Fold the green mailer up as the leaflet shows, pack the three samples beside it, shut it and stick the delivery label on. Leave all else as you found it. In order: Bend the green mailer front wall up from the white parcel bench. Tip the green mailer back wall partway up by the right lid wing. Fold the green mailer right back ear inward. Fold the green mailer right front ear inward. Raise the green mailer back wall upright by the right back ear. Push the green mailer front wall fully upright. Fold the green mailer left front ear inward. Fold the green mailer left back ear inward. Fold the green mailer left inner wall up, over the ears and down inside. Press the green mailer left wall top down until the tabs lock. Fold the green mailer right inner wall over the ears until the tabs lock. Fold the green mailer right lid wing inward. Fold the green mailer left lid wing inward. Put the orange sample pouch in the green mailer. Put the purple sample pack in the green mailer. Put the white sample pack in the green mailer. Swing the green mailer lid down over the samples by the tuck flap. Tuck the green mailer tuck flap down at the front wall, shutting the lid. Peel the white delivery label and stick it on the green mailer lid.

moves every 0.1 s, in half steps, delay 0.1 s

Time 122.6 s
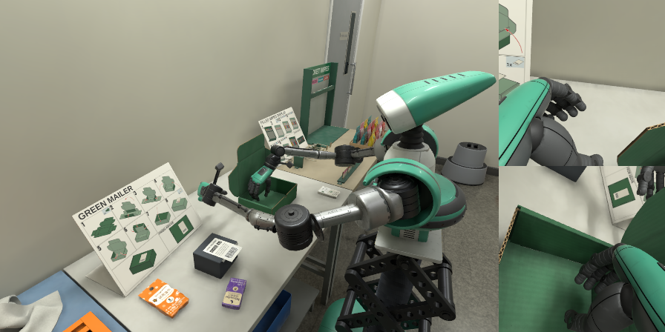C525 R512682528501600500420500439035t515522624i521572625m504571625r488573621l472574609e612639556 L462654507540555573588499453060t515491625i521416625m504416626r488415622l472413609e529621405

R496546502501500502500 L483502522509498496500
R501536502 L486502517507500497500
R501532502 L488502514506500498500
R500532500 L491502510506498498500
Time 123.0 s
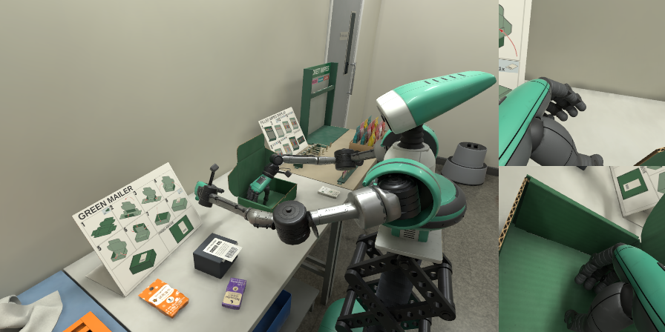C525 R512687528500600500420500439035t515521624i521570625m504571625r488573621l473574609e613641554 L460654511540551576588500453060t515491625i521416625m504416626r488415622l472413609e529623412

R503530501 L494502507
hold
Rt500502501i500503501 L494504502
R503530503499500498500t500503500i500501500
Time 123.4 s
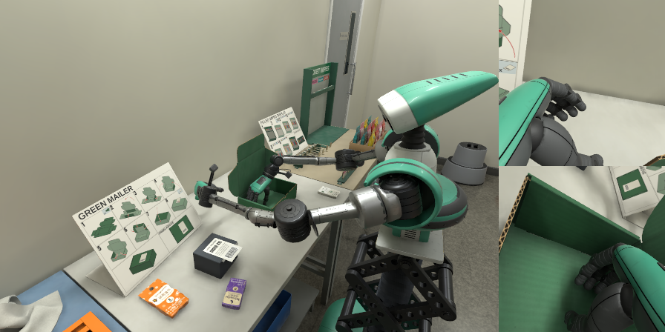C525 R512687528500600500420500439035t515520624i521570625m504571625r488573621l473574609e612642554 L460654511540550577589500454060t515491625i521416625m504416626r488415622l472413609e529624414

Rt501508499i500498500m500499500
Rt501513498i500496500m500497500
R502530504i500495499
Rt501512498 L494502502
Rt501508499i500497500m499500500 L492502501
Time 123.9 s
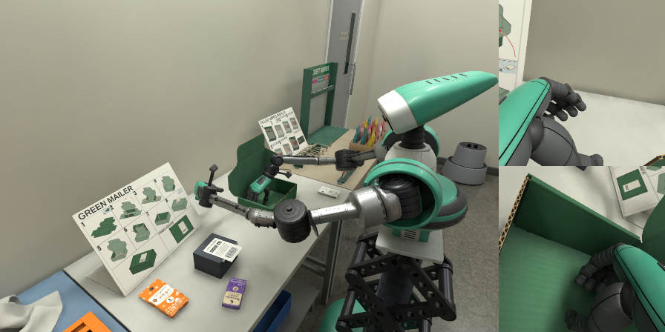C525 R512688528500600500420500439029t515524624i521568624m505569625r488573621l473574609e612642554 L460654511540550577589500454060t515491625i521416625m504416626r488415622l472413609e529624414

Rt500505500i500501501m500501500
Rt500503500m500502500
Rt500502500i500503500
Rt500501500
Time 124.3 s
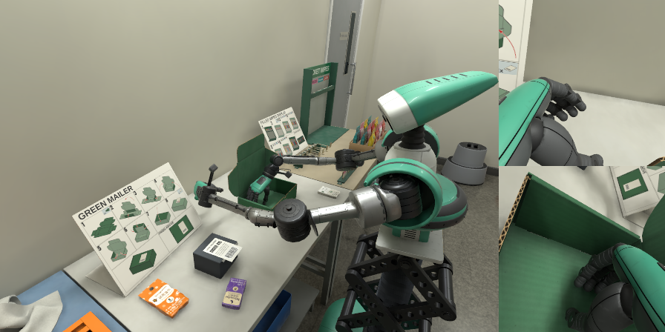C525 R512687528500600500421500439029t515524624i521566624m504570625r488573621l473574609e612642554 L459654511540550577589500454060t515491625i521416625m504416626r488415622l472413609e529624414

Rt500500501i500504501 L504504514
L522504536
Rm500501501 L541506545499502498500e500496489
Ri500504501 L556504530
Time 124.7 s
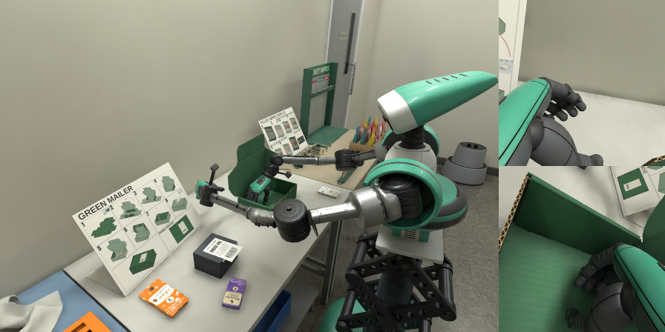C525 R512687528500600501421500439030t515523624i521567624m504571625r488573621l473574609e612641554 L463654515540550577588500453060t515491625i521416625m504416626r488415622l472413609e529624414

L564506501
L571510474
Rt500499500 L576514474
L577510506t501502499
